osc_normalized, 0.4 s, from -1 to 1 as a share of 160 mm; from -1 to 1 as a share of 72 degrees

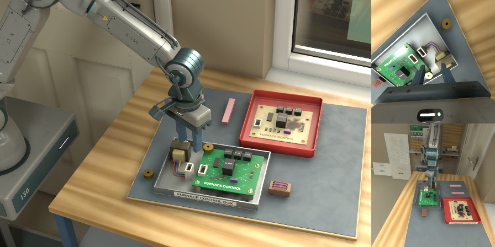R 558 119 89, 0 0 -100, -91 41 0, 40. Base. Camera 1000 -872 1122, -31 68 -67, 93 37 -5

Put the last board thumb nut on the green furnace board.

[-0.188, -0.168, -0.001, -0.005, 0.003, 0.601, 0.26, 0.000, 0.000, 0.000]
